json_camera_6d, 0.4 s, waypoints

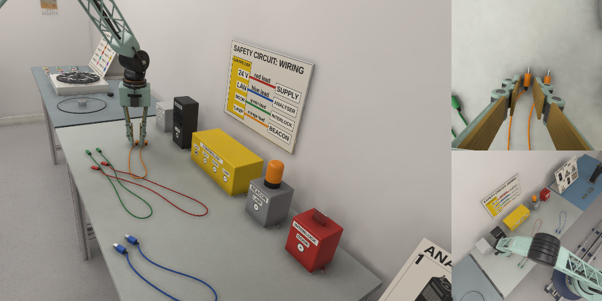R -387 -52 1305, -12 87 48, 97 0 24, 26. Base. Camera 626, 11 -88 -46
{"arm": {"position": [-0.387, -0.052, 1.305], "rotation": [-0.208, -0.498, 0.842, 0.971, -0.001, 0.240], "gripper": 0.026}, "base": [0.000, 0.000, 0.000]}

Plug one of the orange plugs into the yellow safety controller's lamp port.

{"arm": {"position": [-0.388, -0.046, 1.308], "rotation": [-0.208, -0.500, 0.841, 0.971, -0.003, 0.239], "gripper": 0.026}, "base": [0.000, 0.000, 0.000]}
